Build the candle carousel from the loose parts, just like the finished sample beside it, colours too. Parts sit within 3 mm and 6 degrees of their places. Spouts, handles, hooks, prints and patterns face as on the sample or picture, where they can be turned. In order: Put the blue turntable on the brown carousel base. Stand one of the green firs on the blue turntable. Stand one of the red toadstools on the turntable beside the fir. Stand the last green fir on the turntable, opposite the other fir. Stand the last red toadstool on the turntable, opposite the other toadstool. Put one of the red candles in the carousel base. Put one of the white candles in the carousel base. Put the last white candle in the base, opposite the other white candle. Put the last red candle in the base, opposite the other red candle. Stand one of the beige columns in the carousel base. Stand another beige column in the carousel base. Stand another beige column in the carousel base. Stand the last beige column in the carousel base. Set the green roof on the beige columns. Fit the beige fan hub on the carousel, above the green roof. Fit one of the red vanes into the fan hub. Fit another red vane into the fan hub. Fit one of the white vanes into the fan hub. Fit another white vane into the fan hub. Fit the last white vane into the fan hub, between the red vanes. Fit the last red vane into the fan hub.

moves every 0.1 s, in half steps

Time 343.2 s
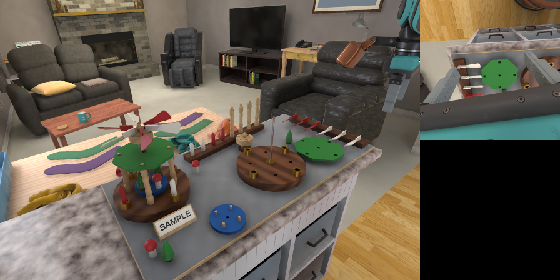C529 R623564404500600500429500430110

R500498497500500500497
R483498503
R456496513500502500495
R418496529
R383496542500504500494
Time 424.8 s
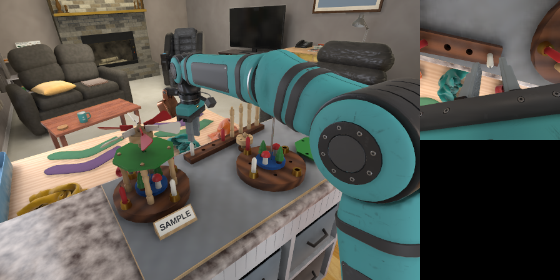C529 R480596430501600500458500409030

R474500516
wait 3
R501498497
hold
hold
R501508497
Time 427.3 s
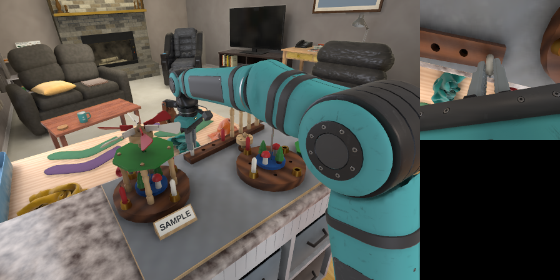C529 R478607432500600500457500410012

R507442497
R536424496
R573408494
R602394491
R615390490
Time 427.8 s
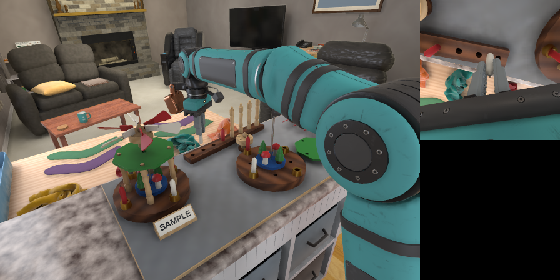C529 R489591431500600500457500410012

R622396491
R628408490
R634428489
R639448489
R641478488
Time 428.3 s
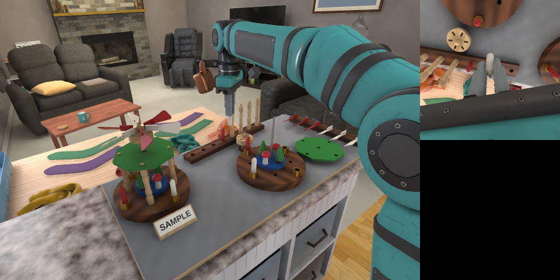C529 R513576430499600500457500410012

R641502488
R641532488
R641554488
R637574490
R630584489
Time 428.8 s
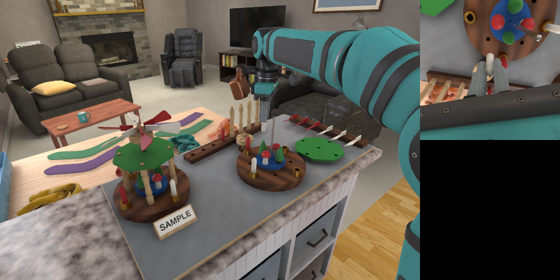C529 R541582428500600500457500410012

R613580491
R593570491
R567550492
R546534494
R527516496
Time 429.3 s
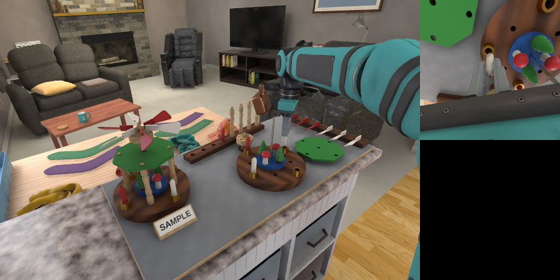C529 R559595427500600500457500410012

hold
hold
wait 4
R499500498
R499504498
R497508499
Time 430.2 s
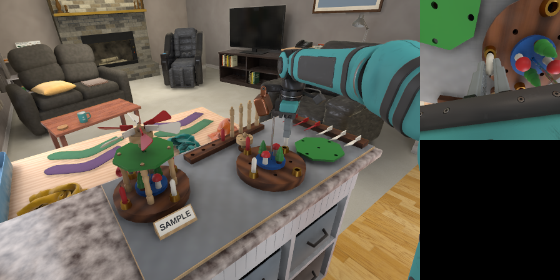C529 R560597427500600500457500410012

R499510498
R499512498
R499512498
R499512498
R501510497
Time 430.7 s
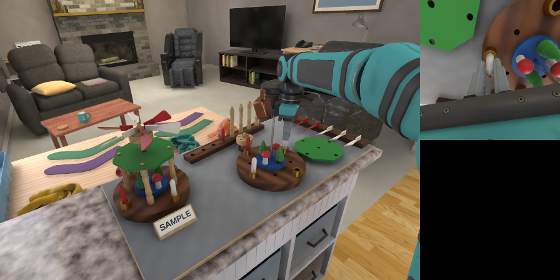C529 R560600427500600500457500410012

R501512497
R501514497
R499516498
R499518498
R499518498
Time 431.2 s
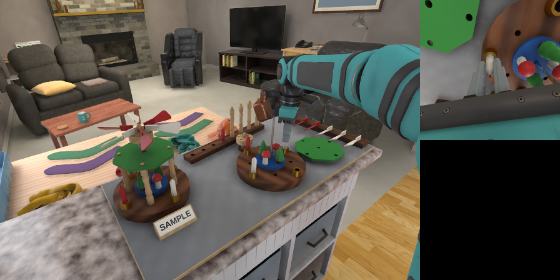C529 R560601427500600500457500410012

R499518498
R499516498
hold
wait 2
R499504498
R499500498500500500512
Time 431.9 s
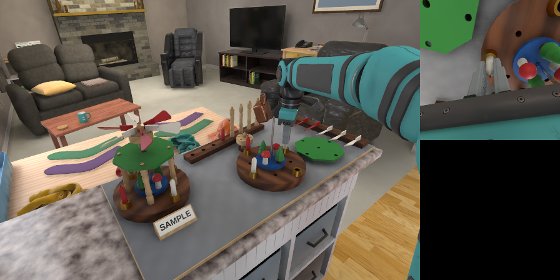C529 R560603427500600500457500410012

R501498497
hold
R500494496
hold
hold
hold
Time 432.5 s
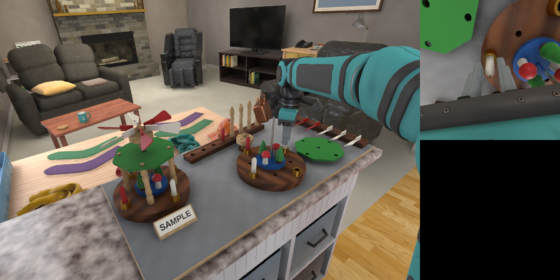C529 R560603427500600500457500410024

R501480497
R501464497
R501440497
R494426501500496500500
R458420520500480500500
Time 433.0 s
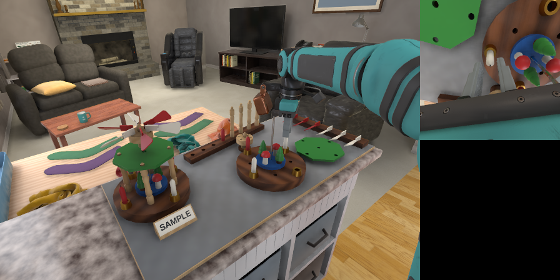C529 R560594428500600500458500409024

R419422540500462500503
R387434557500448500500
R373446565500440500500
R362460570500436500500
R354474575500432500500
